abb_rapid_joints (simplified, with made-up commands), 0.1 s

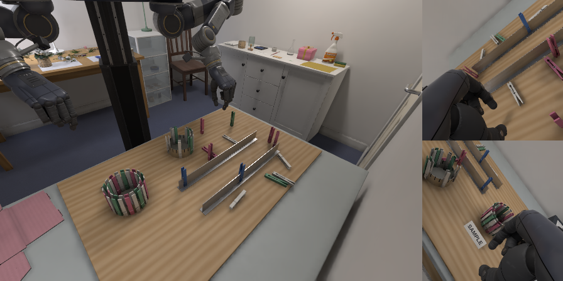R joints 72 97 -89 121 94 -50 4, 403 -168 183, 0 0 -100, 70 72 0, 14, tips 15 27 125, 15 68 125, 6 44 74, -10 40 66, -21 39 59. L joints 90 103 -108 137 45 -57 85, 359 314 128, 1 0 -100, -94 -34 -1, 14, tips 15 -26 125, 15 -67 126, 6 -44 74, -10 -41 65, -21 -39 60. Torso joints 600. Base. Camera 942 -14 473, -70 36 -61, 42 90 4
T_ROB_R: MoveAbsJ [72.2,96.8,-88.8,121.4,93.7,-50.4,4.3], v10, fine, tool0;
T_ROB_R: g_MoveTo 14.0;
T_ROB_R: Set_thumb [14.7,26.6,124.8];
T_ROB_R: Set_index [15.0,67.5,125.4];
T_ROB_R: Set_middle [6.3,43.8,74.1];
T_ROB_R: Set_ring [-9.8,40.2,66.0];
T_ROB_R: Set_little [-21.5,39.0,59.5];
T_ROB_L: MoveAbsJ [90.0,103.4,-108.2,136.5,45.0,-57.4,84.5], v10, fine, tool0;
T_ROB_L: g_MoveTo 14.4;
T_ROB_L: Set_thumb [15.3,-26.0,124.5];
T_ROB_L: Set_index [15.4,-67.0,125.7];
T_ROB_L: Set_middle [6.4,-43.7,74.3];
T_ROB_L: Set_ring [-10.1,-40.7,65.4];
T_ROB_L: Set_little [-21.5,-38.8,59.8];
Set_torso [600.1];
Set_base [0.0,0.0,0.0];

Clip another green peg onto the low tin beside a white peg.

T_ROB_R: MoveAbsJ [72.1,96.8,-88.8,121.4,93.7,-50.4,4.3], v10, fine, tool0;
T_ROB_R: g_MoveTo 13.7;
T_ROB_R: Set_thumb [14.6,26.7,124.8];
T_ROB_R: Set_index [15.0,67.2,124.7];
T_ROB_R: Set_middle [6.2,44.0,74.2];
T_ROB_R: Set_ring [-9.9,40.2,66.1];
T_ROB_R: Set_little [-21.3,39.0,59.4];
T_ROB_L: MoveAbsJ [100.6,102.9,-106.6,132.6,50.9,-49.2,69.6], v500, fine, tool0;
T_ROB_L: g_MoveTo 13.8;
T_ROB_L: Set_thumb [15.4,-26.4,124.1];
T_ROB_L: Set_index [15.4,-66.7,125.6];
T_ROB_L: Set_middle [6.4,-43.4,74.1];
T_ROB_L: Set_ring [-10.1,-40.8,65.2];
T_ROB_L: Set_little [-21.2,-38.9,59.8];
